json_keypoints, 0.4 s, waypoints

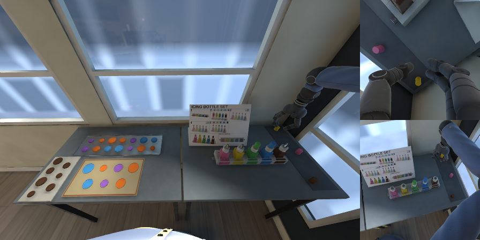R 881 -537 932, 2 2 -100, 52 85 3, 30, tips 0 -27 176, 15 26 178, -15 26 178. Base. Camera 139 11 1519, 73 17 -66, 23 -97 -1
{"arm": {"points": [878.5, -539.6, 1051.8, 868.0, -558.4, 931.1, 894.2, -515.3, 932.7], "thumb": [0.0, -27.3, 176.4], "index": [15.2, 25.7, 177.7], "middle": [-15.2, 25.6, 177.9]}, "base": [0.0, 0.0, 0.000]}

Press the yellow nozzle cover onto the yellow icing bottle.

{"arm": {"points": [990.6, -603.0, 979.7, 984.4, -625.8, 859.3, 1003.8, -578.8, 860.2], "thumb": [0.0, -27.0, 176.5], "index": [15.2, 26.0, 177.8], "middle": [-15.2, 25.6, 178.2]}}
